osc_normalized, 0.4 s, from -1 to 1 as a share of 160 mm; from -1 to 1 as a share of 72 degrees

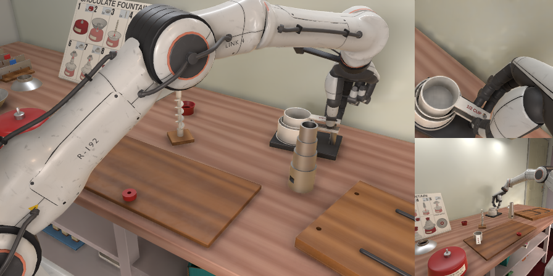R 826 -231 89, 0 6 -100, 99 13 1, 17, tips 21 45 176, 33 83 178, 9 84 177, -15 61 79, -31 60 72. Base. Camera -107 -448 553, 73 46 -50, 53 -85 0

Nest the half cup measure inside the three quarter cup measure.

[-0.001, -0.005, -0.085, 0.000, 0.000, 0.000, 0.97, -0.012, 0.000, 0.001, 0.000, 0.000, 0.000, 0.000, 0.000, 0.000, 0.000, 0.000, 0.000, 0.000, 0.000, 0.000, 0.000, 0.000, 0.000]
